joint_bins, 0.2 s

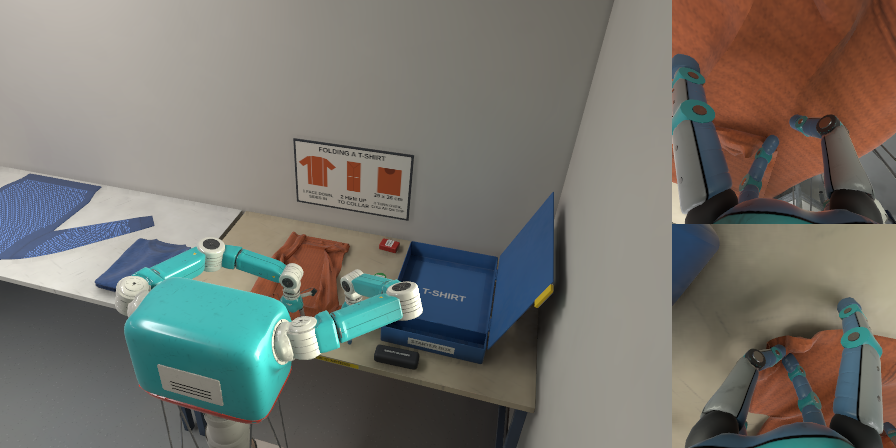R joints 78 70 -93 110 86 -65 -40, 427 -309 15, 1 0 -100, -11 99 0, 0, tips 0 -6 125, 75 0 122, 0 6 124, -75 0 121. L joints 89 4 -83 75 -95 83 -2, 381 -87 24, 0 6 -100, -1 -100 -6, 22, tips 0 18 123, 96 0 109, 0 -17 123, -97 0 108. Torso joints 400. Base. Camera -917 -684 1456, 78 25 -58, 30 -95 -1

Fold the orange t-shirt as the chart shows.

128 128 128 128 128 128 128 1 128 128 128 128 128 128 128 128 128 128 128 128 130 128 130 129 130 130 129 43 128 128 128 128 128 128 128 128 128 128 128 128 128 128 128 128
